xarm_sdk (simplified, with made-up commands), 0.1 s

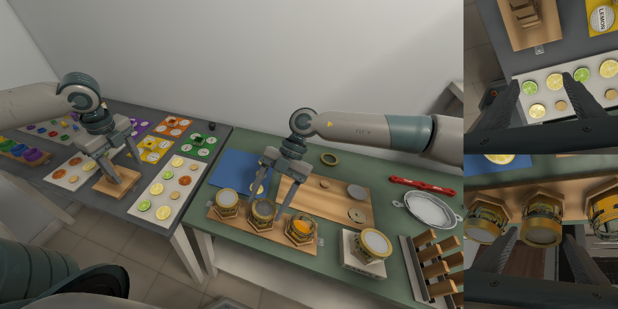R 422 35 91, -58 18 -80, -31 -95 0, 79. L 380 467 130, 0 0 -100, 99 -11 0, 74. Base. Head 20 45. Camera 131 30 585, 66 24 -71, 34 -94 0
right.set_servo_cartesian([422.3, 34.7, 91.2, 180.0, 37.3, -17.8])
right.set_gripper_position(525)
left.set_servo_cartesian([379.6, 466.9, 130.5, 179.8, -0.2, 83.7])
left.set_gripper_position(489)
base.move(0.0, 0.0, 0.0)
head.move(19.9, 45.0)

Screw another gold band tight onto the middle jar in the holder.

right.set_servo_cartesian([421.1, 35.6, 90.5, 180.0, 27.6, -12.7])
left.set_servo_cartesian([379.6, 467.2, 130.3, 179.8, -0.1, 83.7])
base.move(-0.1, 0.0, 0.0)
